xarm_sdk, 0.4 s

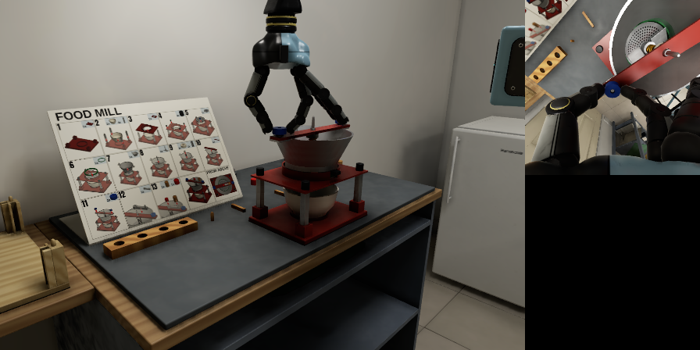R 546 -2 258, 0 0 -100, -83 -55 0, 26, tips 0 -26 176, 30 125 157, 0 24 179, -30 124 157. Base. Camera 175 722 393, 47 -83 -29, -87 -50 0
arm.set_servo_cartesian([546.4, -2.0, 258.4, -179.8, -0.1, -56.6])
arm.set_gripper_position(148)
arm.move_thumb(0.0, -25.8, 176.3)
arm.move_index(30.3, 124.7, 156.9)
arm.move_middle(0.0, 24.0, 178.7)
arm.move_ring(-30.3, 124.2, 157.0)
base.move(0.0, 0.0, 0.0)

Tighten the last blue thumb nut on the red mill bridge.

arm.set_servo_cartesian([545.4, -0.1, 258.0, -179.7, 0.0, -100.6])
arm.set_gripper_position(52)
arm.move_thumb(0.0, -16.6, 173.1)
arm.move_index(30.3, 114.3, 165.2)
arm.move_middle(0.0, 7.6, 173.7)
arm.move_ring(-30.3, 114.0, 165.1)
